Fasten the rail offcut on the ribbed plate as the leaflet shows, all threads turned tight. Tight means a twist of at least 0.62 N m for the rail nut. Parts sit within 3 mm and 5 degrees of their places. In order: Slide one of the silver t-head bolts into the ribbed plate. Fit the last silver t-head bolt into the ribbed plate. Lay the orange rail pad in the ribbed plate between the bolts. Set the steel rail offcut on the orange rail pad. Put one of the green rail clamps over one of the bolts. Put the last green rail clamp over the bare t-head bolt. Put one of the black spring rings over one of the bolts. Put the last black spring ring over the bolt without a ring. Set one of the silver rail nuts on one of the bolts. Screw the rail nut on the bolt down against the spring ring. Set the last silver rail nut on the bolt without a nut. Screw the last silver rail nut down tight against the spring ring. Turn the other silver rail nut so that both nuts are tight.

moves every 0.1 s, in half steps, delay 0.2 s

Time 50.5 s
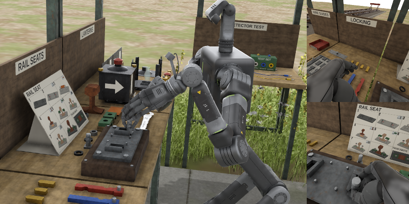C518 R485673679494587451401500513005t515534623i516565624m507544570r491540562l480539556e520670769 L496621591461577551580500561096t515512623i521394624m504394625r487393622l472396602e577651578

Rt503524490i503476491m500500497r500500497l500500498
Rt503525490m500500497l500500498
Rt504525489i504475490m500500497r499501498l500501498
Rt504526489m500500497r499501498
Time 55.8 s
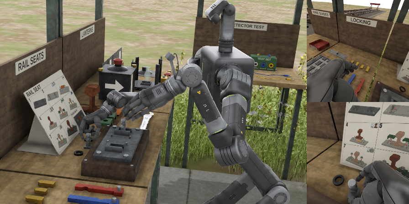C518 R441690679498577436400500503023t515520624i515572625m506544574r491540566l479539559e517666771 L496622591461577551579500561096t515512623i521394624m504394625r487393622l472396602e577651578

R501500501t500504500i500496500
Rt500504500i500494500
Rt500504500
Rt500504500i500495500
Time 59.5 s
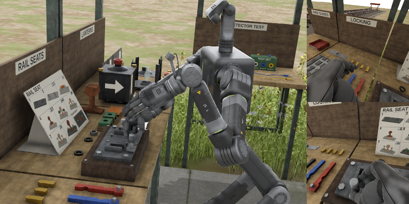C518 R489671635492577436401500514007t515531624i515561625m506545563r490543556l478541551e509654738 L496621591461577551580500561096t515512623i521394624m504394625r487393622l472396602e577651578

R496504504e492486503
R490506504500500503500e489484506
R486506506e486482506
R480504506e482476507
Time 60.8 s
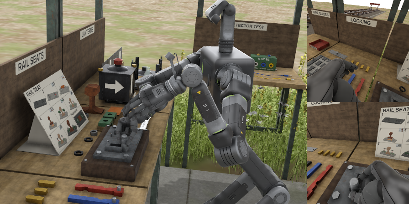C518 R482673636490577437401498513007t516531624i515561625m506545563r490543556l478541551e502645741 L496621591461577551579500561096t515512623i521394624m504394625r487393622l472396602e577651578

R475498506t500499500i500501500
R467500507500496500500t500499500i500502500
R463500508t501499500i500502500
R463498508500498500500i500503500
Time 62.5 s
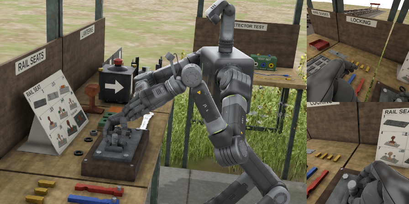C518 R472671639492577437401498510025t515519624i515574626m506543574r490540565l479539559e499641747 L496622591461577551580500561096t515512623i521394624m504394625r487393622l472396602e577651578

R501458569507500499500e484472552
R500458585510500499500e486466565
R498462598513500499500e488466574
R498468603514500497500e494468579
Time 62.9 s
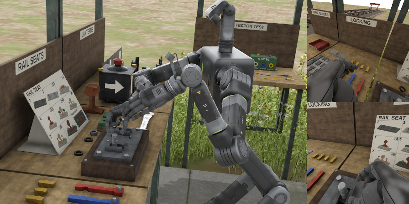C518 R472665648492579439401498510025t515519624i515574626m506543574r490540566l479539560e497638754 L496622591461577551580500561096t515512623i521394624m504394625r487393622l472396602e577651578

R497478607516500499500e501472583
R497484610516500499500e508472585
R498490612517500497500e514476588
R497496610516500496500e521478586
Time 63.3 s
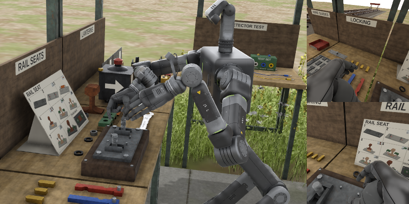C518 R471658673493585448401497510025t515519624i515574626m506543574r490540566l479539560e497630776 L496621591461577551580500561096t515512623i521394624m504394625r487393622l472396602e577651578

R497502610516502496500e527480586
R497504607516502499500e532480584
R497510610517500497500e539482582
R497514610517500497500e546484584
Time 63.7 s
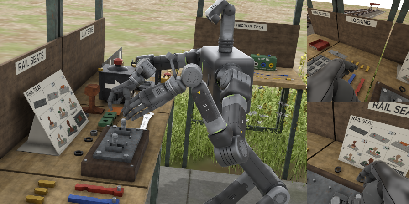C518 R471658693494590457401498511025t515519624i515574626m506543574r490540566l479539560e500627790 L496621591461577551580500561096t515512623i521394624m504394625r487393622l472396602e577651578

R497518610514502497500e552486578
R497520607514500497500e556488574
R497522607517500497500e558486569
R497524607517502497500e561484564
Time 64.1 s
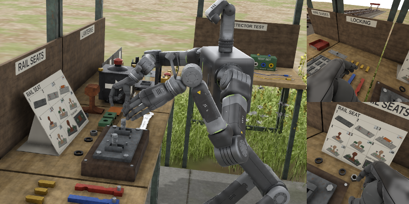C518 R470661717495595468401499511025t515519624i515574626m506543574r490540566l479539560e510623808 L496621591461577551580500561096t515512623i521394624m504394625r487393622l472396602e577651578

R497524605516502499500e562484557
R497526607516500499500
R497528605514500497500
R495530606516502496500
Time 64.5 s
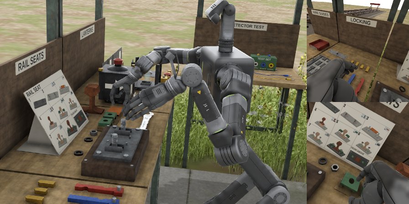C518 R469667743496598480401499512025t515519624i515574626m506543574r490540566l479539560e527620825 L496621591461577551580500561096t515512623i521394624m504394625r487393622l472396602e577651579

R495530603517502497500
R497530602516500499500
R497526593513500499500
R497520576511502497500
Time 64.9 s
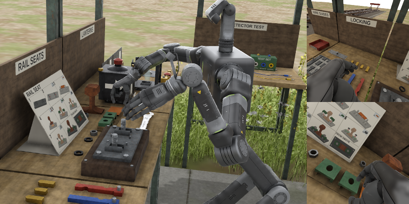C518 R468674765498600492401499512025t515519624i515574626m506543574r490540566l479539560e539617833 L496621591461577551580500561096t515512623i521394624m504394625r487393622l472396602e577651579

R497514554508502497500
R498510535506500500500
R500504517
R500500506
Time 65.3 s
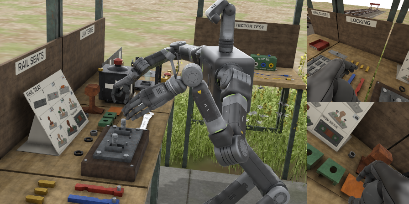C518 R467678780500600499401500513025t515519624i515574626m506543574r490540566l479539560e545616835 L496621591461577551580500561096t515512623i521394624m504394625r487393622l472396602e577651578

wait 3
R499498499
R497498497
hold
hold
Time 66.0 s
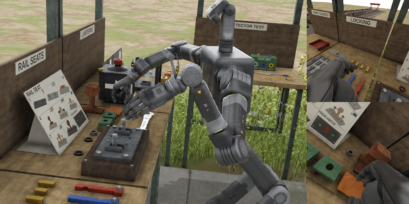C518 R467679782499600500401499512025t515519624i515574626m506543574r490540566l479539560e546616835 L496621591461577551579500561096t515512623i521394624m504394625r487393622l472396602e577651578

hold
Rt500499500i500502500
Rt500493501i501510501m499501511
Rt500482501i502520501m498511532
Rt500474500i505523500m499539547
Rt500476498i504519498m499559538
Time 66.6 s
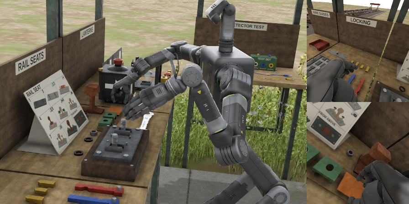C518 R467679782499600500401499512028t515517624i515577626m506543577r490540566l479539560e546616835 L496621591461577551579500561096t515512623i521394624m504394625r487393622l472396602e577651578

Ri507512497m502546518
Rm502528502
Ri503503499m501511499
hold
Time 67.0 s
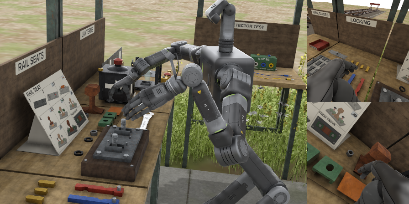C518 R467679782499600500401499512096t515489623i522604625m505598626r490540566l479539560e546616835 L496621591461577551579500561096t515512623i521394624m504394625r487393622l472396602e577651578

R500500500
hold
hold
hold
hold
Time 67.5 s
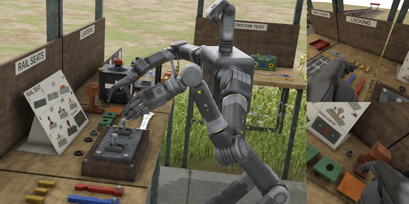C518 R467679781499600500401499512096t515488623i524606624m506606625r490540566l479539560e546616835 L496621591461577551579500561096t515512623i521394624m504394625r487393622l472396602e577651578

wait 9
R497506506t500508501i500491501m500494500
R491514511
R483526523t500507501m500494501
R477536531501502499500m500498500
R477544534m500496500
R479544530
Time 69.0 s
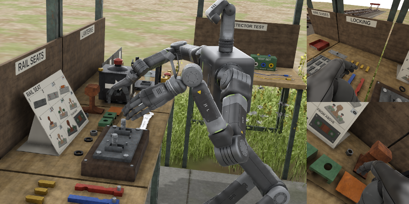C518 R465682784499600500401499512088t515496624i524597625m506600625r490540566l479539560e545616835 L496621591461577551579500561096t515512623i521394624m504394625r487393622l472396602e577651578

R486542523
R491536514500500500500t500502500i500496500m501497500
R497526506t500505500i500494500m501495500
R499514501i500494500m500495500
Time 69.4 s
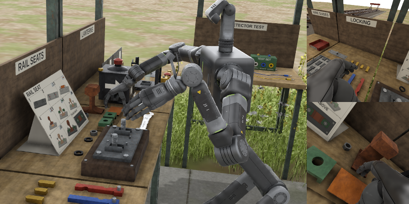C518 R461692791500600500401500513085t515497624i524596625m506597625r490540566l479539560e544619834 L496621591461577551579500561096t515512623i521394624m504394625r487393622l472396602e577651578

Rt500504500i500494500m500495500
R500500500t500504500i500494500m500495500
Rt500504500i500494500m500495500
Rt500504500i500494500m500495500
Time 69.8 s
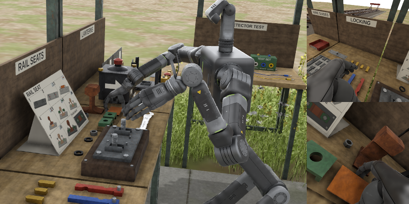C518 R460695791500600500401500513073t515502625i524589625m506591625r490540566l479539560e543620834 L496621591461577551579500561096t515512623i521394624m504394625r487393622l472396602e577651578

Rt500499500i500499500m500495500
Rm500495500
Rt501505500i500497500m500499500
Rt501516500i500493500m500496499r500500498l500500498
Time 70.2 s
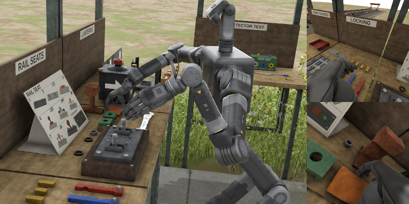C518 R460695791500600500401500513068t515502624i524585625m506585625r490540566l479539560e543620834 L496621591461577551579500561096t515512623i521394624m504394625r487393622l472396602e577651578

Rt501524499i499489500m500493499r500500497l501500497
R500496500t501524499i499488500m500490499
R500492500t501524498i499487499m500489498r500500497l501501497
R500484500t501523498r500500497
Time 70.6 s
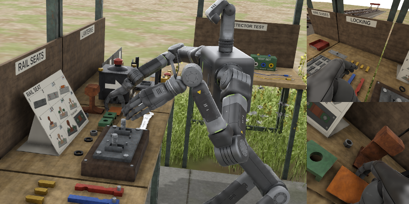C518 R460695791500600500401500513065t515505624i524585625m507585625r490540564l479539558e543620834 L496621591461577551579500561096t515512623i521394624m504394625r487393622l472396602e577651578

R500476497l500500498e499486501
R500460492r500500497l500500498
R501446482
R504432465r500501497l500501498
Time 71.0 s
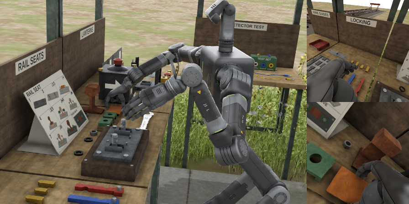C518 R460692791500600500401500513065t515505624i524584625m507585625r490540561l479540555e543618834 L496621591461577551579500561096t515512623i521394624m504394625r487393622l472396602e577651578

R504424451
R506422435
R507428422r499501498l500501498
R510436411
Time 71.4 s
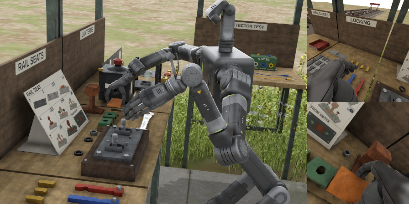C518 R461679784500600500401500513065t515505624i524584625m507585625r491541558l479540553e542616834 L496621591461577551579500561096t515512623i521394624m504394625r487393622l472396602e577651578

R510444405
R510450402e428496456
R510454397e421494446
R512462395e420496436
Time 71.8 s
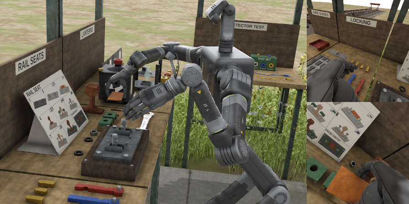C518 R463665766500600500401500513065t515505624i524584625m507585625r490542556l478541551e532616829 L496621591461577551579500561096t515512623i521394624m504394625r487393622l472396602e577651578

R512464393e420496428
R512466393e421494418
R510468394e427492412
R512470395e434490408
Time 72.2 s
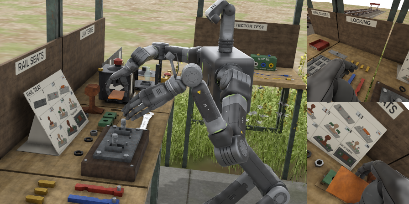C518 R466657744500600500401500513065t515505624i524584625m507585625r490542556l478541551e515615816 L496621591461577551579500561096t515512623i521394624m504394625r487393622l472396602e577651578

R513468394e440486399
R513470394e448480399
R513472394e458460398
R513472391t503524498m499490499r500501500e466440395
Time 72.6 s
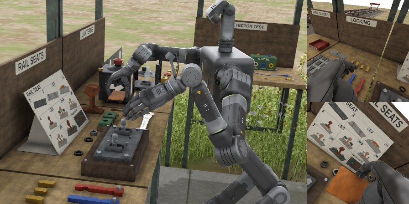C518 R468650721500600501401500513065t515505624i524584625m507585625r490542556l478541551e501613795 L496622591461577551579500561096t515512623i521394624m504394625r487393622l472396602e577651578

R513472394e476440397
R513472397e488438397
R513474397e495452395
R513474394e500472393
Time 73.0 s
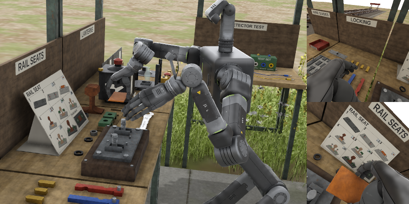C518 R471644695500600501401500513065t516505624i524584625m506585625r490542556l478541551e493599768 L496622591461577551579500561096t515512623i521394624m504394625r487393622l472396602e577651578

R514484395t500523498e506488393
R513496402e512492401
R512514412e516496411
R507540434e513512434
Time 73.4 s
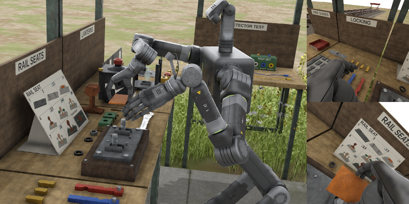C518 R474640672501600501401500513065t516505624i524584625m506585625r490543556l478541551e494595745 L496622591461577551579500561096t515512623i521394624m504394625r487393622l472396602e577651578

R506564455e509528452
R504588476
R503598492e499568484
R501596501e499580493
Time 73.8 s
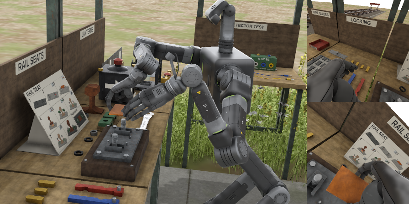C518 R475651658500600501401500513065t515505624i524584625m506585625r490543556l478541551e496600734 L496621591461577551579500561096t515512623i521394624m504394625r487393622l472396602e577650578

R501582501e501578496
R501556501e504564499
R504536501
R503514503
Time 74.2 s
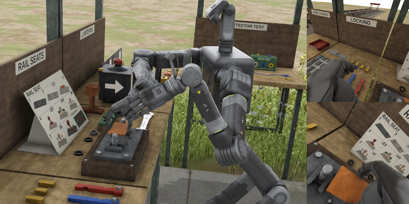C518 R475670657501600501401500513065t515505624i524584625m506585625r490543556l478541551e496616733 L496622591461577551580500561096t515512623i521394624m504394625r487393622l472396602e577651578

hold
hold
hold
hold
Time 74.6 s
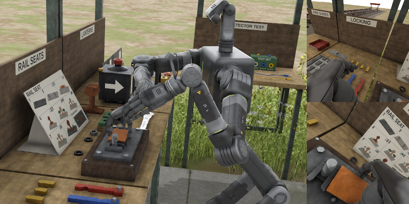C518 R475674657500600500401500513065t515505624i524584625m506585625r490543556l478541551e496618734 L496622591461577551579500561096t515512623i521394624m504394625r487393622l472396602e577651578

hold
R501496504
hold
hold
R503498503
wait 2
R500498503499500499500
R500500503
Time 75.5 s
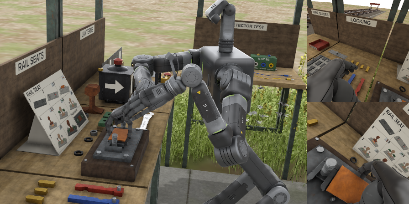C518 R476673658500600500401500513065t515505624i524584625m506585625r490543556l478541551e496618734 L496622591461577551580500561096t515512623i521394624m504394625r487393622l472396602e577651578

R500500503497500500500
R500504503497500500500
R500512503
R500518503499500499500
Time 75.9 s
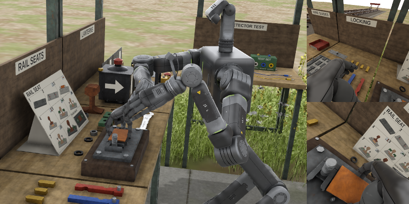C518 R475674658501600499401501513065t515505624i524584625m506585625r490543556l478541551e496618734 L496622591461577551579500561096t515512623i521394624m504394625r487393622l472396602e577651578

R500520503e503522500
R501518504e504528501
R503512503e504526501
R501504501t500512500i499493500m500495499e504516499
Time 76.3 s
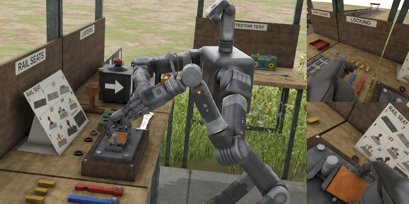C518 R475678658502600498401502513065t515505624i524584625m506585625r490543556l478541551e497623735 L496622591461577551579500561096t515512623i521394624m504394625r487393622l472396602e577651578

R501504501t500501500i500501500m500500501
Rt500499500m500501500
Rt500499500i500502500m500502500
Rt500499500i500502500m500503500
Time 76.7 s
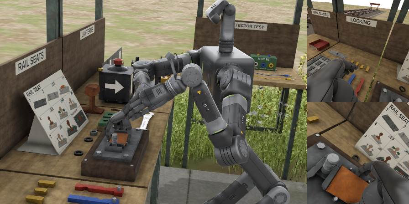C518 R475679658501600498401501513066t515504624i524585625m506585625r490543556l478541551e497625735 L496621591461577551580500561096t515512623i521394624m504394625r487393622l472396602e577650578

Rt500498500i500503500m500504501
Rt500494500i500509500m500510501r500500503l500500502
Rt500495500i500510500m501511501r500499504l500499503
Rt500499500i500506500m501512501r500498507l501498506
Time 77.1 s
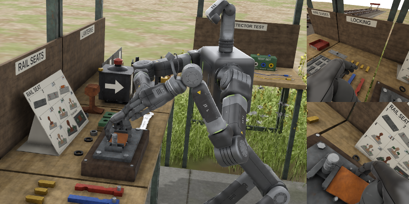C518 R475679658501600498401501513070t515502624i524587625m506586624r490543556l478541551e497625735 L496621591461577551579500561096t515512623i521394624m504394625r487393622l472396602e577651578

Ri500501500m501510500
Ri500498500m500508500r500500504l500500503
Rr500500502l500500502
Rm500504501r500500502l500500502
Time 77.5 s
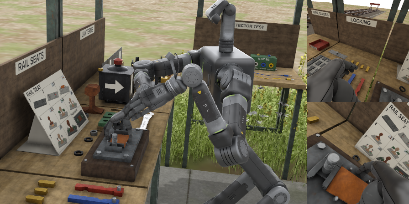C518 R475679658501600498401501513082t515499624i524596625m506595625r490541563l479539556e497625735 L496621591461577551579500561096t515512623i521394624m504394625r487393622l472396602e577651578

Rm500503501l501499502
Rm500502501
R500500506t500498500i500503500m500504501r500500501
R500492506
R500480514499500499500i500502500m500503500
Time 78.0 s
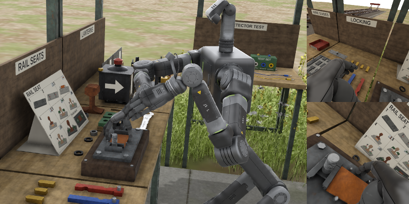C518 R475679658501600498401501513082t515499624i524594625m506598625r490541565l479539559e497625735 L496621591461577551579500561096t515512623i521394624m504394625r487393622l472396602e577651578

R501466527m500498500
R501454547m500496499
R500446565
R498444581m500498500e483470576
